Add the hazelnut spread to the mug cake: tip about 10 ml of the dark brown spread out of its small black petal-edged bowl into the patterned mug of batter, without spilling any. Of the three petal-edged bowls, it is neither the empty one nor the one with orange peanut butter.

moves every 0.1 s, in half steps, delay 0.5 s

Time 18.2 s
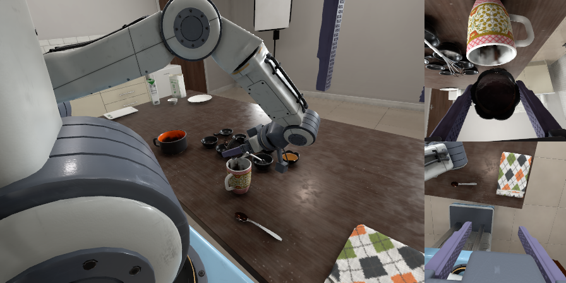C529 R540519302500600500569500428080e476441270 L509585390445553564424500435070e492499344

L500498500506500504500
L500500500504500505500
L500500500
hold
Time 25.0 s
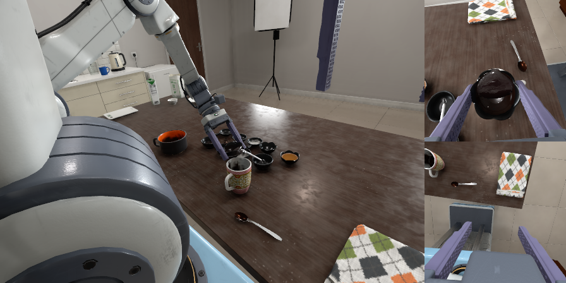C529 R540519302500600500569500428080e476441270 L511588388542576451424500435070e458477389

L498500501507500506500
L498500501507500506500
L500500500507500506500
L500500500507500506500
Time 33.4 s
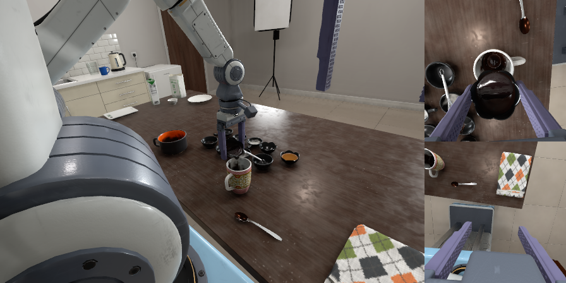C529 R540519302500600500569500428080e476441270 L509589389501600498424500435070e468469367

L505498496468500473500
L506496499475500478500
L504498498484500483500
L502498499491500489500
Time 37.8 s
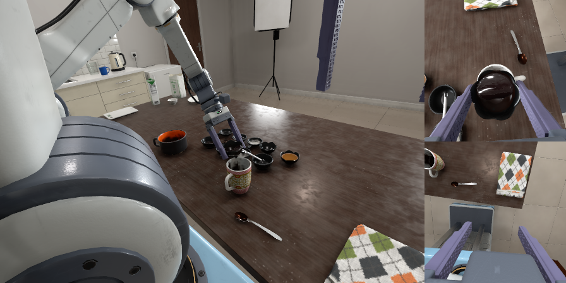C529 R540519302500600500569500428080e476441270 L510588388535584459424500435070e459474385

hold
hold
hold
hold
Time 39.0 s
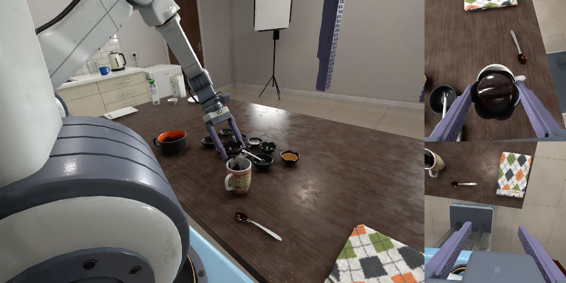C529 R540519302500600500569500428080e476441270 L510588388535584459424500435070e459474385

hold
hold
hold
hold
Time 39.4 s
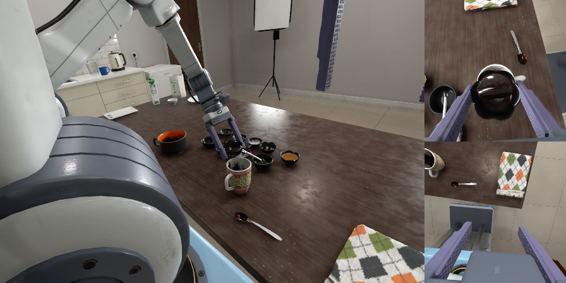C529 R540519302500600500569500428080e476441270 L510588388535584459424500435070e459474385

hold
L509500491
L520500480500498500500
L540500458
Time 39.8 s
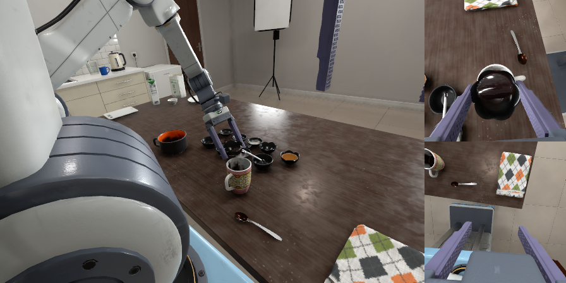C529 R540519302500600500569500428080e476441270 L510588388535584459424500435070e459474385

L558498439
L577498422500498500500
L587496411500496500500
L591498404
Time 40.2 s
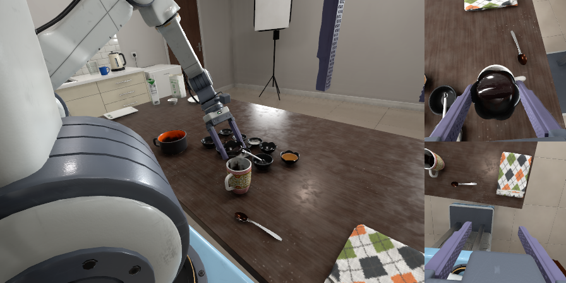C529 R540519302500600500569500428080e476441270 L511588388535584459424500435070e459474385

L594496401500496500500
L594496401
L595496403499496498500
L595498403
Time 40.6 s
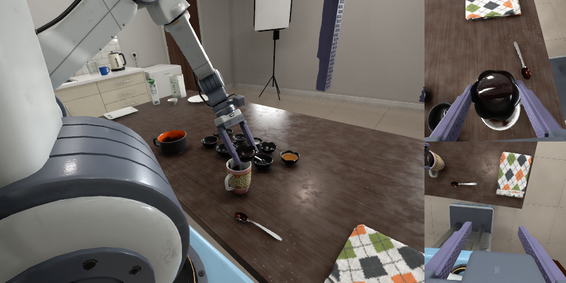C529 R540519302500600500569500428080e476441270 L521588378535584460425500434070e465474379

L593502404499496498500
L589520405500496500500
L582544413500496500500
L564576432
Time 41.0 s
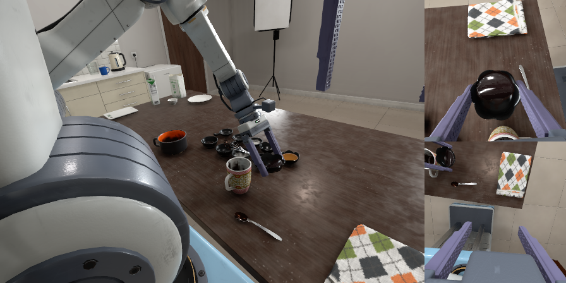C529 R540519302500600500569500428080e476441270 L537587361536585460426500433070e473475368

L548602450499496498500
L532618468
L521622479
L510606489
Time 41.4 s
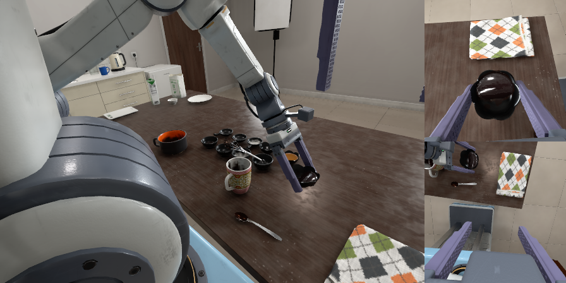C529 R540519302500600500569500428080e476441270 L552589346536585461427500431070e481480358

L503586497502498499500
L500558500
L500538500
L500520500
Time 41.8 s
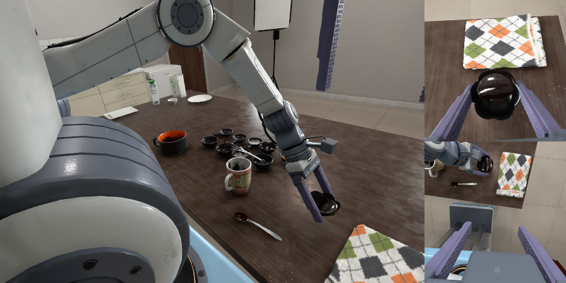C529 R540519302500600500569500428080e476441270 L560606337537584461429499430070e489494353

hold
hold
hold
L498502501500500500510
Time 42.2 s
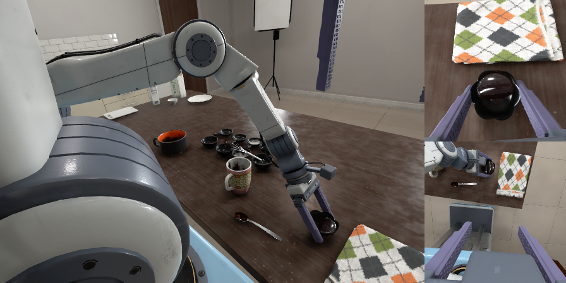C529 R540519302500600500569500428080e476441270 L561619336538584462429500429070e493507352

hold
hold
hold
L501498502
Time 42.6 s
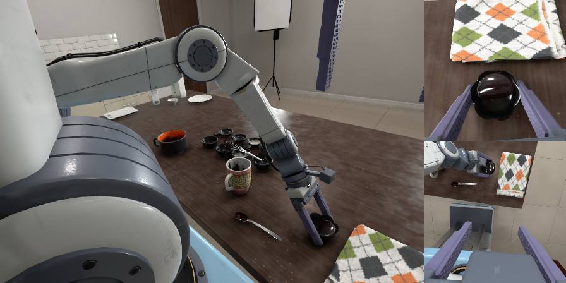C529 R540519302500600500569500428080e476441270 L561621336538584462429500429070e494509352

L497490503
L493478510
L483460516
L476442524
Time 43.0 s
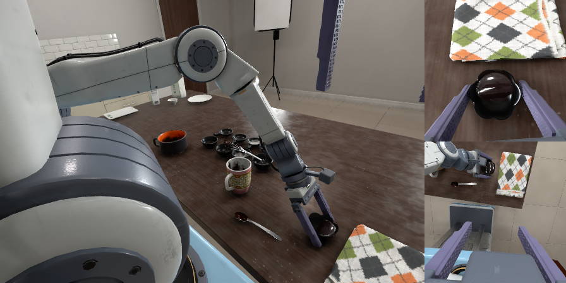C529 R540519302500600500569500428080e476441270 L561621336538584462429500429080e494509352

L470422531
L468408532
L468404532
L471408528
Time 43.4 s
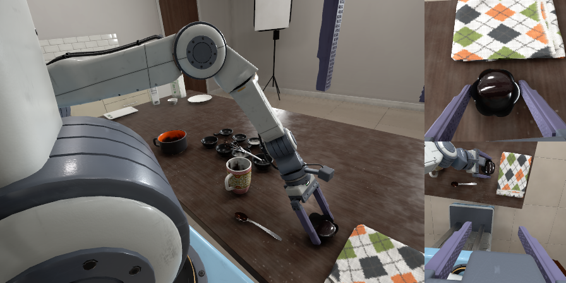C529 R540519302500600500569500428080e476441270 L561619337538584462429500429080e493508352

L477428521
L485450515
L491472509
hold
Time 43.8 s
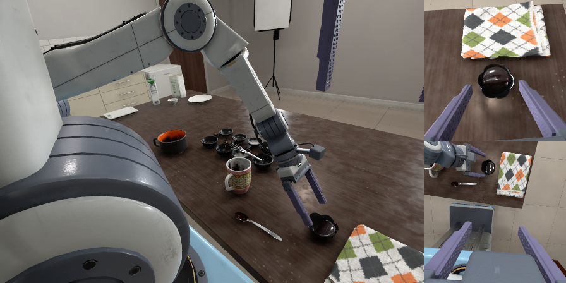C529 R540519302500600500569500428080e476441270 L556606342538584462429501429080e489496355

L498496501
hold
hold
hold
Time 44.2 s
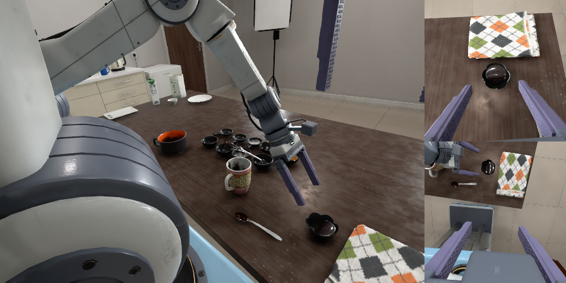C529 R540519302500600500569500428080e476441270 L552595346538584462429500429080e484485357

hold
hold
hold
hold
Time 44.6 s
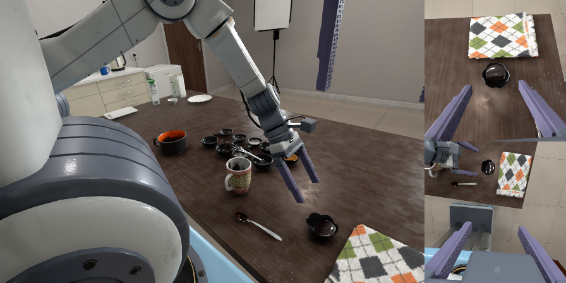C529 R540519302500600500569500428080e476441270 L552594346538584462429500429080e483483357

hold
hold
hold
hold
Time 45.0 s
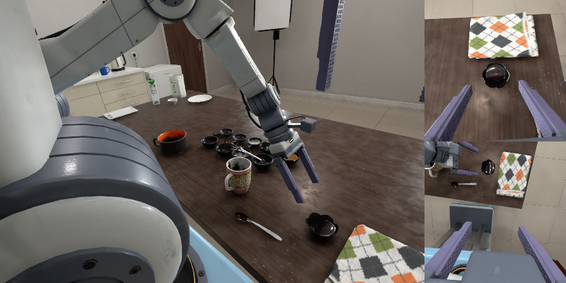C529 R540519302500600500569500428080e476441270 L552594346538584462429500429080e483483357

hold
hold
hold
hold
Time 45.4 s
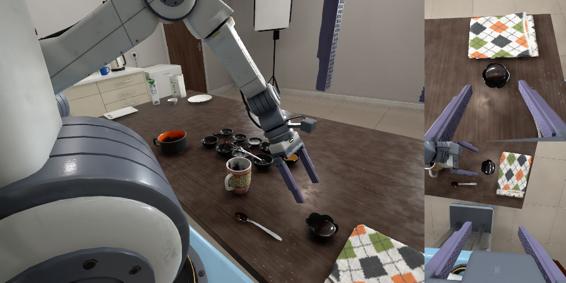C529 R540519302500600500569500428080e476441270 L552594346538584462429500429080e483483357

hold
hold
hold
hold
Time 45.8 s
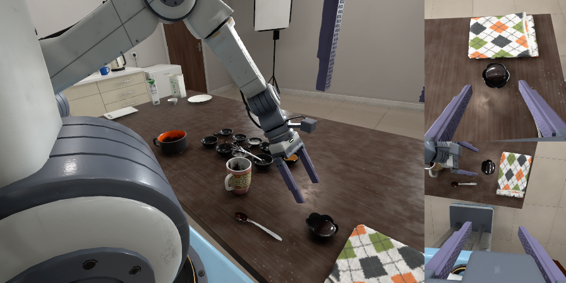C529 R540519302500600500569500428080e476441270 L552594346538584462429500429080e483483357

done
